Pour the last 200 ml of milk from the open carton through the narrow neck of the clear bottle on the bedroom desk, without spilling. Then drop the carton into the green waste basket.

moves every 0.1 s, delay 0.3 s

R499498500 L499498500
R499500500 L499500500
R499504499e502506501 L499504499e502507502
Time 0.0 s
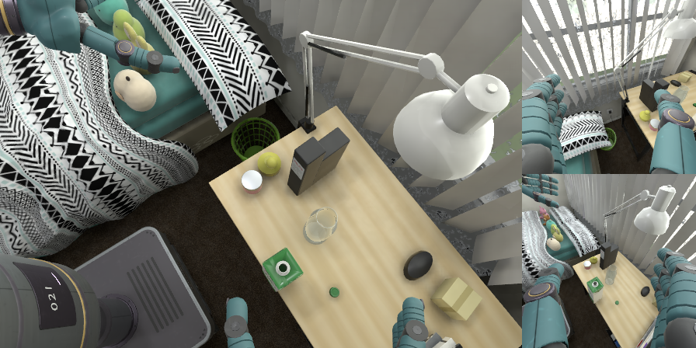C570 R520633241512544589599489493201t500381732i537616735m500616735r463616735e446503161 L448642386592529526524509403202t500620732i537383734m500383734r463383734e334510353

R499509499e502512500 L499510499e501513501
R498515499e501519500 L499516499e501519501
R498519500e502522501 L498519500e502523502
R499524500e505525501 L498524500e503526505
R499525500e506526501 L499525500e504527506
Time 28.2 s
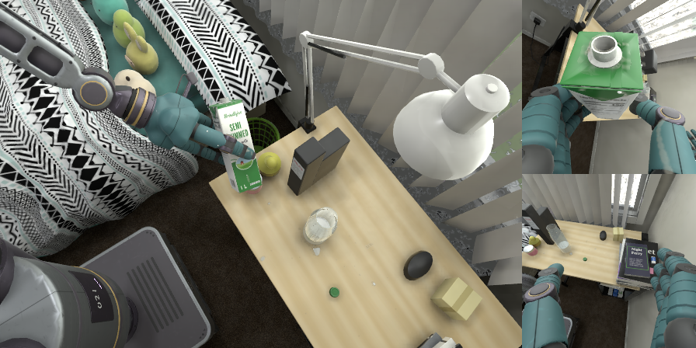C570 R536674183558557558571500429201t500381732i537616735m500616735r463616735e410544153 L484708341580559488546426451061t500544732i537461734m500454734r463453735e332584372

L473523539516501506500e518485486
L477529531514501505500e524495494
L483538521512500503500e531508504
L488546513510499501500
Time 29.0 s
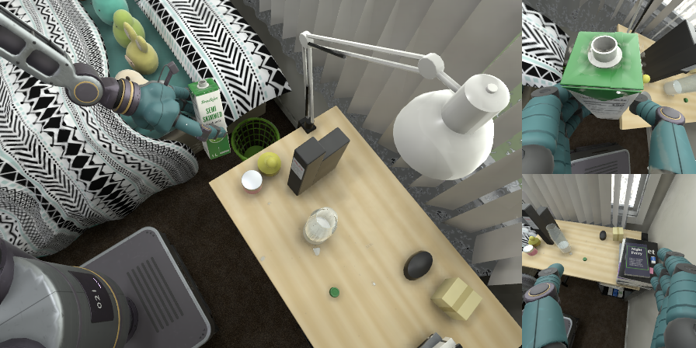C570 R536674183558557558571500429201t500381732i537616735m500616735r463616735e410544153 L465732370573568509549458424061t500544732i537461734m500455734r463453735e339580368

L495551499505499500500
L496542499504499499500
L497530499503499500500
L497521499502499500500
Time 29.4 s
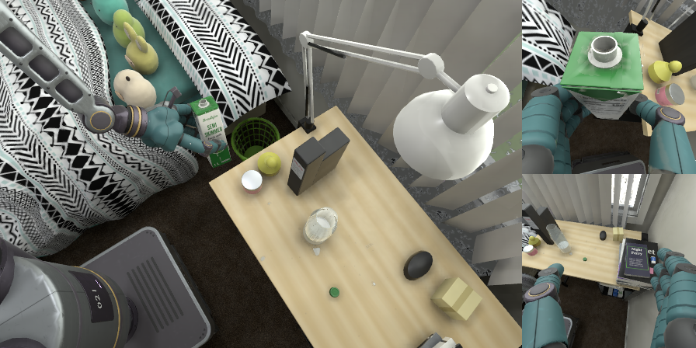C570 R536674183558557558571500429201t500381732i537616735m500616735r463616735e410544153 L463755370573566516550463421061t500544732i537461734m500455734r463453735e351600380

L500508500
L499502499
hold
hold
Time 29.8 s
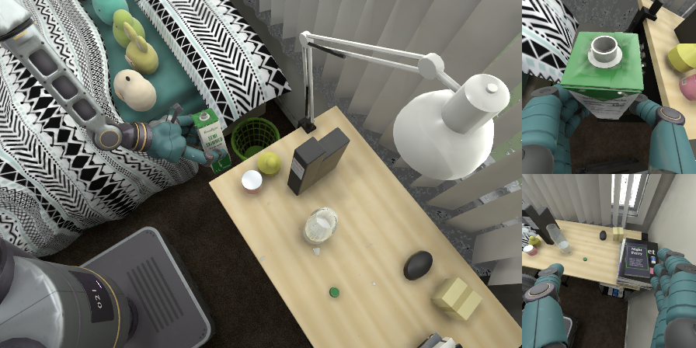C570 R536674183558557558571500429201t500381732i537616735m500616735r463616735e410544153 L462770370574564520550467420061t500544732i537461734m500455734r463453735e356616386

hold
hold
hold
hold
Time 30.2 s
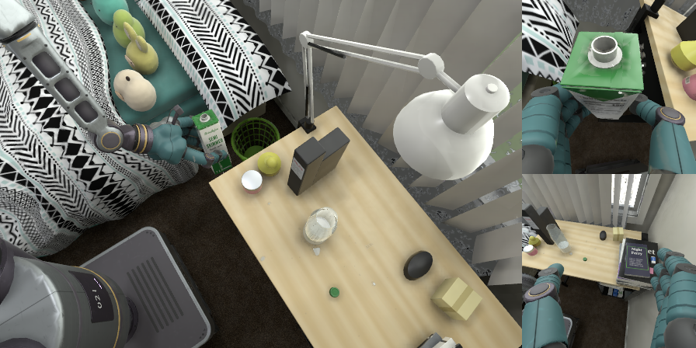C570 R536674183558557558571500429201t500381732i537616735m500616735r463616735e410544153 L462771370574564520550467420061t500544732i537461734m500455734r463453735e356616386

hold
hold
hold
hold
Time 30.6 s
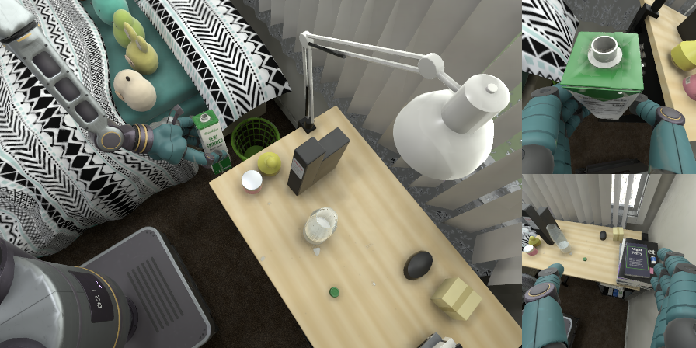C570 R536674183558557558571500429201t500381732i537616735m500616735r463616735e410544153 L462771370574564520550467420061t500544732i537461734m500455734r463453735e357616386

hold
hold
hold
hold
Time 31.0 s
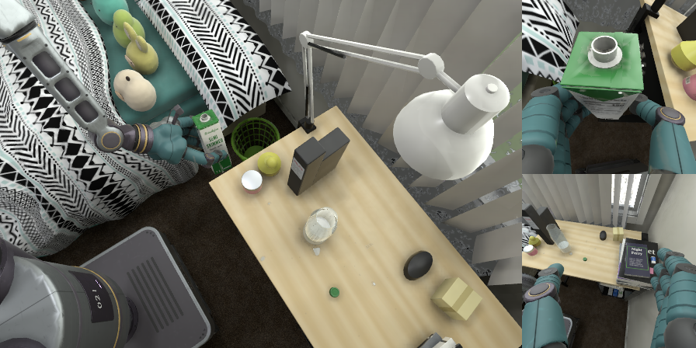C570 R536674183558557558571500429201t500381732i537616735m500616735r463616735e410544153 L462771370574564520550467420061t500544732i537461734m500455734r463453735e357616386

hold
hold
hold
hold
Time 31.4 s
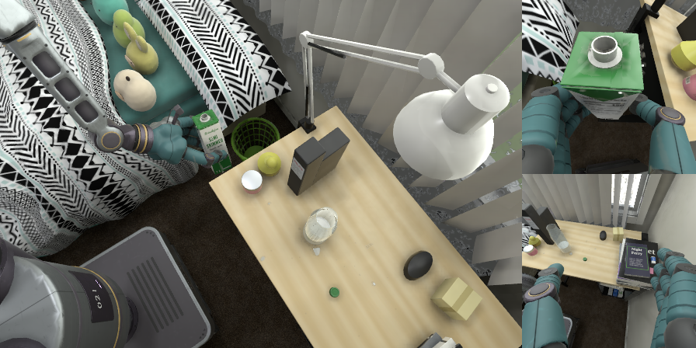C570 R536674183558557558571500429201t500381732i537616735m500616735r463616735e410544153 L462771370574564520550467420061t500544732i537461734m500455734r463453735e357616386

hold
hold
hold
hold
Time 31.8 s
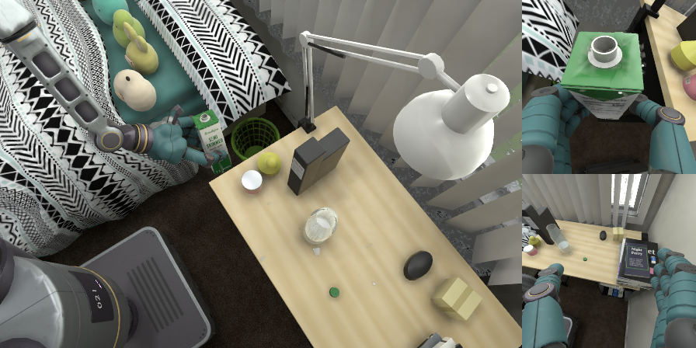C570 R536674183558557558571500429201t500381732i537616735m500616735r463616735e410544153 L462771370574564520550467420061t500544732i537461734m500455734r463453735e357616386

hold
hold
hold
hold
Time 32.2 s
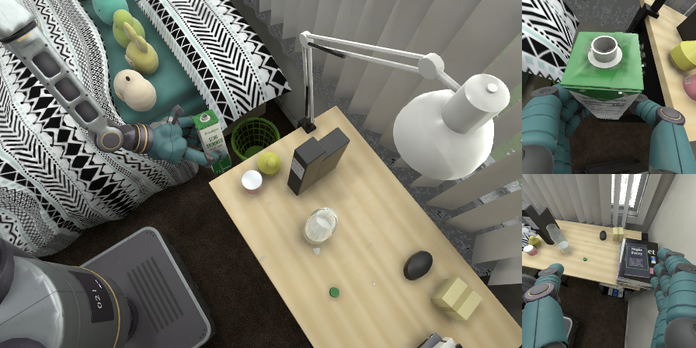C570 R536674183558557558571500429201t500381732i537616735m500616735r463616735e410544153 L462771370574564520550467420061t500544732i537461734m500455734r463453735e357616386

hold
hold
hold
hold
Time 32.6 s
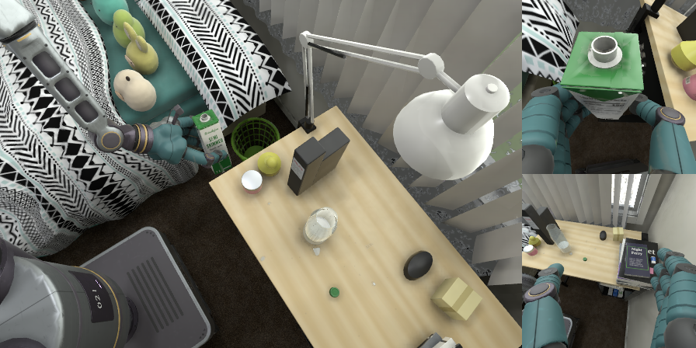C570 R536674183558557558571500429201t500381732i537616735m500616735r463616735e410544153 L462771370574564520550467420061t500544732i537461734m500455734r463453735e357616386

hold
hold
hold
hold
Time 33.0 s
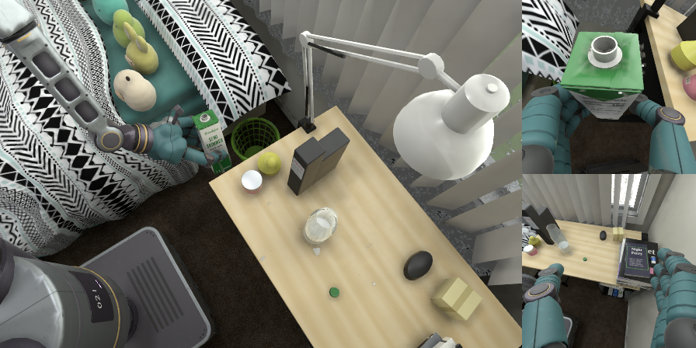C570 R536674183558557558571500429201t500381732i537616735m500616735r463616735e410544153 L462771370574564520550467420061t500544732i537461734m500455734r463453735e357616386

hold
hold
hold
hold
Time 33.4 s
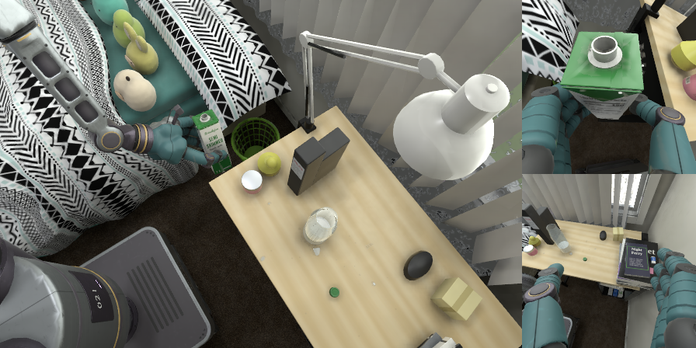C570 R536674183558557558571500429201t500381732i537616735m500616735r463616735e410544153 L462771370574564520550467420061t500544732i537461734m500455734r463453735e357616386

hold
hold
hold
hold
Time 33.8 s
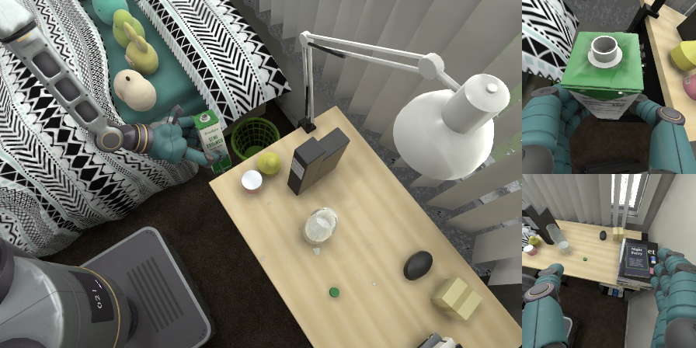C570 R536674183558557558571500429201t500381732i537616735m500616735r463616735e410544153 L462771370574564520550467420061t500544732i537461734m500455734r463453735e357616386

hold
hold
hold
hold
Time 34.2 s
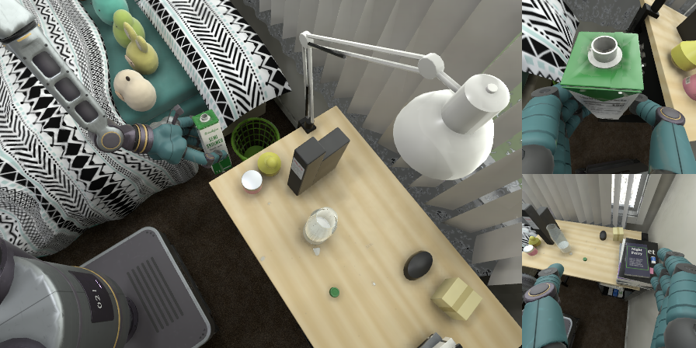C570 R536674183558557558571500429201t500381732i537616735m500616735r463616735e410544153 L462771370574564520550467420061t500544732i537461734m500455734r463453735e357616386

hold
hold
hold
hold
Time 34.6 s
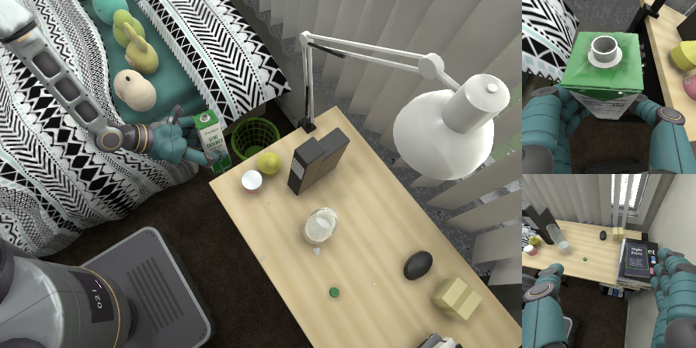C570 R536674183558557558571500429201t500381732i537616735m500616735r463616735e410544153 L462771370574564520550467420061t500544732i537461734m500455734r463453735e357616386

hold
hold
hold
hold
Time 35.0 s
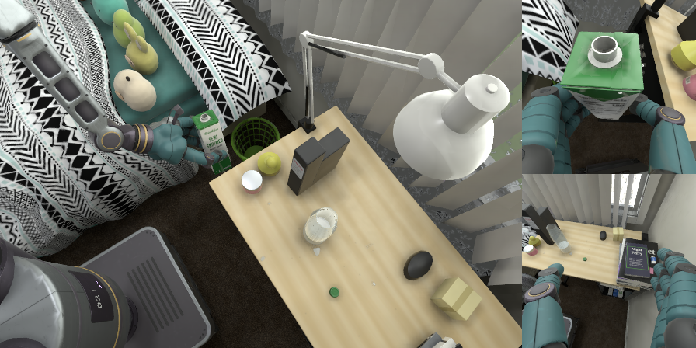C570 R536674183558557558571500429201t500381732i537616735m500616735r463616735e410544153 L462771370574564520550467420061t500544732i537461734m500455734r463453735e357616386

hold
hold
L499504500501500500500
L499512500502500501500e512512501
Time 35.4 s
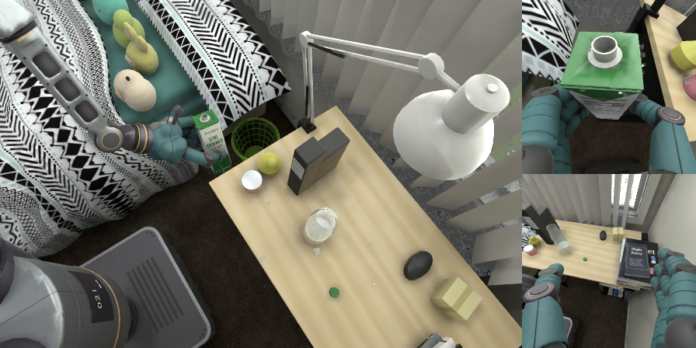C570 R536674183558557558571500429201t500381732i537616735m500616735r463616735e410544153 L462771370574564520550467420061t500544732i537461734m500455734r463453735e357616386

L499524500503500501500e518523503
L499533500504500502500
L499544501505500502500
L498551500506500503500
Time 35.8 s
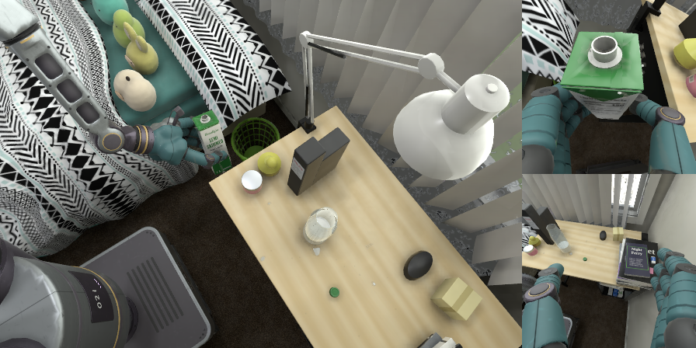C570 R536674183558557558571500429201t500381732i537616735m500616735r463616735e410544153 L461773370574564521550468420061t500544732i537461734m500455734r463453735e358618386

L498554500506501503500
L499554500507500503500
L500554502507500503500
L501553502507499503500e527552491
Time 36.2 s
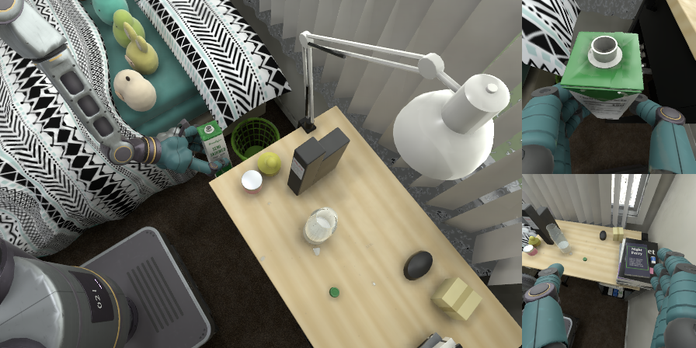C570 R536674183558557558571500429201t500381732i537616735m500616735r463616735e410544153 L462791371572565524551475418061t500544732i537461734m500455734r463453735e367635388

L506548509508498503500
L513543513510496503500
L521537521512494503500
L526533526514492502500
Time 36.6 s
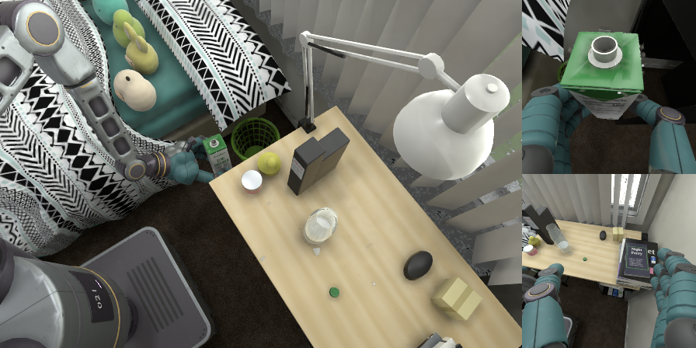C570 R536674183558557558571500429201t500381732i537616735m500616735r463616735e410544153 L462814372571564530550484415061t500544732i537461734m500455734r463453735e375658387

L530530531515491502500
L532529532515490501500
L532525534513489500500
L530522535510488500500
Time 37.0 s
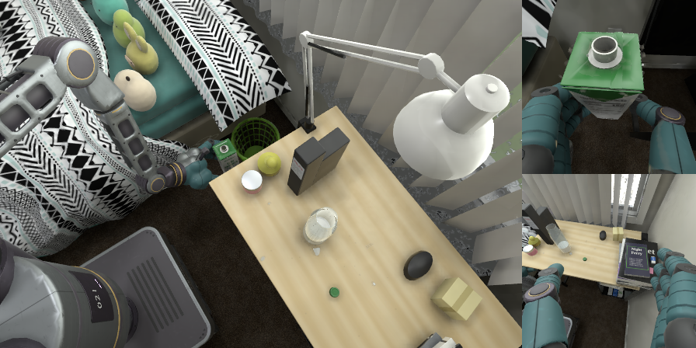C570 R536674183558557558571500429201t500381732i537616735m500616735r463616735e410544153 L470831380567559545556499417061t500544732i537461734m500455734r463453735e387677380

L528517537505487499500
L526514537501486498500
L523509539496484497500
L521506538492484496500
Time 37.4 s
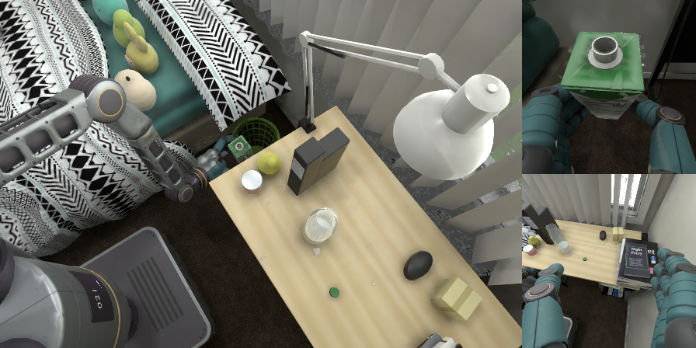C570 R536674183558557558571500429201t500381732i537616735m500616735r463616735e410544153 L483843395559549564567514427061t500544732i537461734m500455734r463453735e397697367

L518502536492486495500
L515502530493489496500
L511501521494492497500
L507498515496495497500
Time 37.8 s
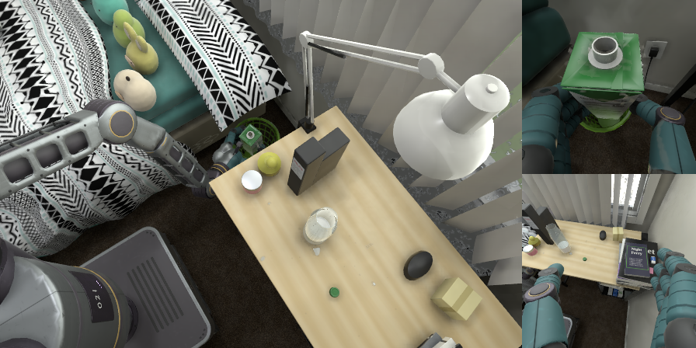C570 R536674183558557558571500429201t500381732i537616735m500616735r463616735e410544153 L492849411546549574582509443061t500544732i537461734m500455734r463453735e401708359

L503497507498498498500
hold
hold
L500497501
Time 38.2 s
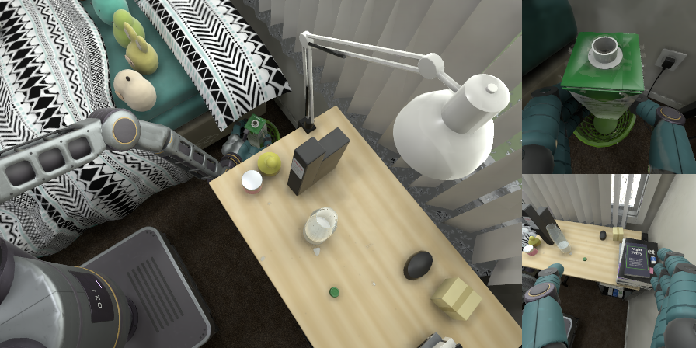C570 R536674183558557558571500429201t500381732i537616735m500616735r463616735e410544153 L497851421538553576589501454061t500544732i537461734m500455734r463453735e402712355

hold
hold
hold
L499497500
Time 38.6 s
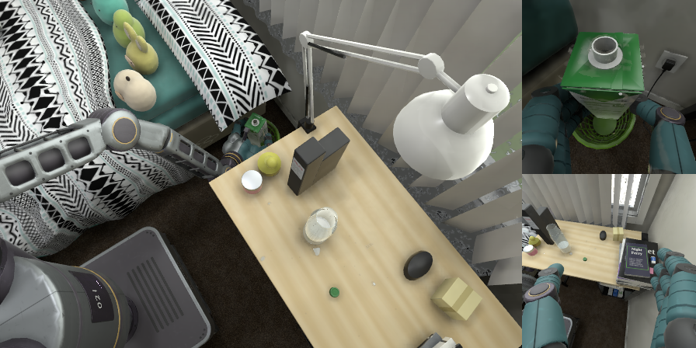C570 R536674183558557558571500429201t500381732i537616735m500616735r463616735e410544153 L497851421539553576589500454061t500544732i537461734m500455734r463453735e402712355

hold
hold
hold
hold
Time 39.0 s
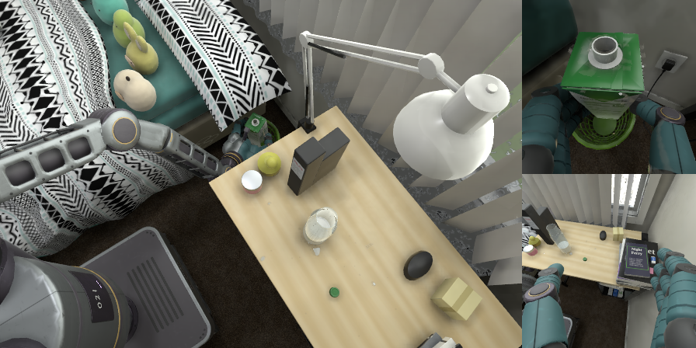C570 R536674183558557558571500429201t500381732i537616735m500616735r463616735e410544153 L497851421539553576589500454061t500544732i537461734m500455734r463453735e402712355

hold
L499497499t500486497i500506499m500509499
L498498499t500494499i500503500m500504500r500504500
L498498499t500501500i500499500m500499500r500499500
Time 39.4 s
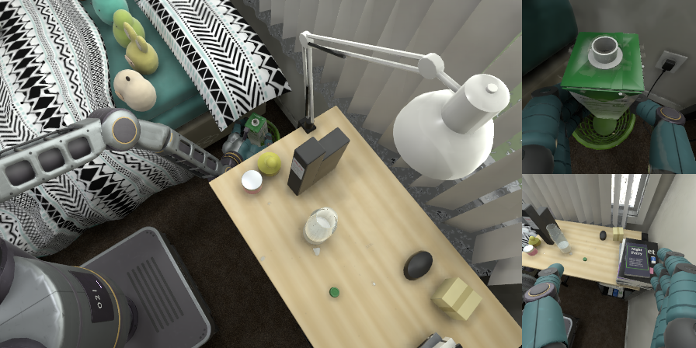C570 R536674183558557558571500429201t500381732i537616735m500616735r463616735e410544153 L497851421539553576589500454061t500544732i537461734m500455734r463453735e402712355

L497498498
L498496498t500501500i500498500m500499500r500498500
L497497498t500502500i500497500m500499500r500497500
L498498498t500504500i500496500m500497500r500496500
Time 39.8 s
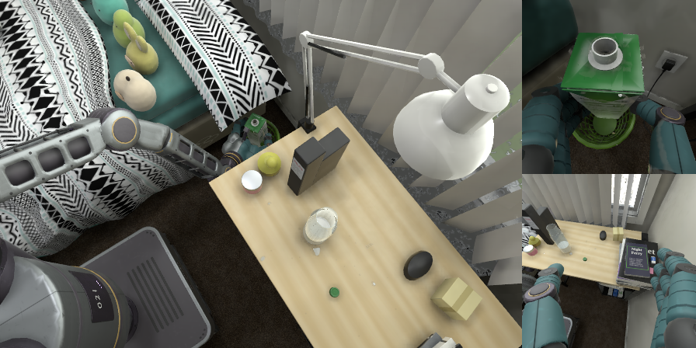C570 R536674183558557558571500429201t500381732i537616735m500616735r463616735e410544153 L497851421539553576589500454063t500546732i537461734m500454735r463452735e402711355

L497498497t500510500i500487500m500491500r500491500
L494496495t500515500i500482500m500486500r500487500
L490494492t500518500i500480500m500483500r500484500
L485492486m500489500r500490500
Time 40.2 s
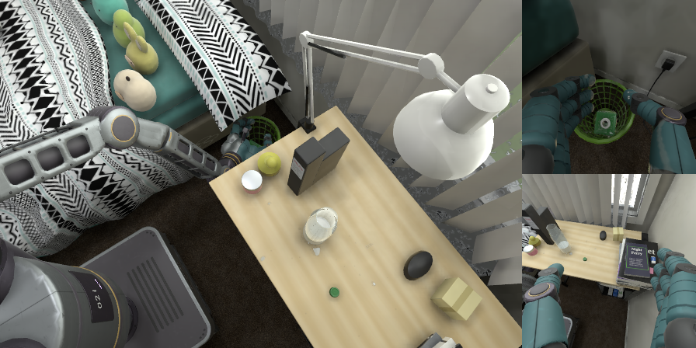C570 R536674183558557558571500429201t500381732i537616735m500616735r463616735e410544153 L496850420539553576589500454067t500547732i537458734m500452735r463450735e401711356

L479489481m500496500r500496500
L473487473r500501500
L470484470
L471486472
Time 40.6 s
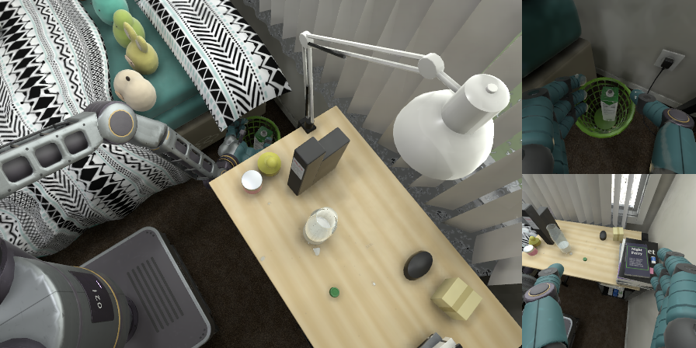C570 R536674183558557558571500429201t500381732i537616735m500616735r463616735e410544153 L492848417539553576589500454102t500565732i537437734m500435735r463434735e400707359

L475488477
L482491483
L488494488
L494496495
